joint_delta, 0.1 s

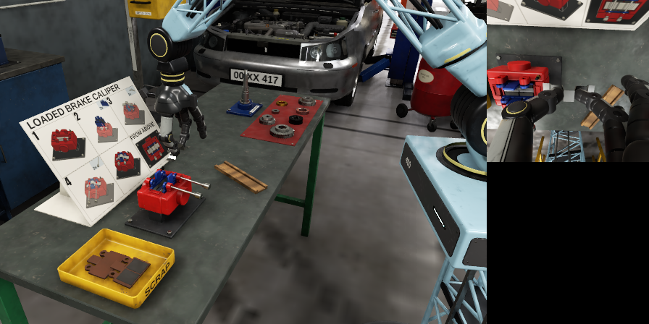R joints 6 41 -14 94 12 46 81, 748 -200 151, 0 -1 -100, -27 -96 1, 15, tips 0 -18 176, 30 95 176, 0 20 178, -30 94 176. Torso joints 573. Base. Camera 468 720 620, 9 -87 -48, -99 -11 2

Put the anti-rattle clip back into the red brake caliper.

R459477509512486513555485t500509497i500500500m500483494r500501500 B500500500
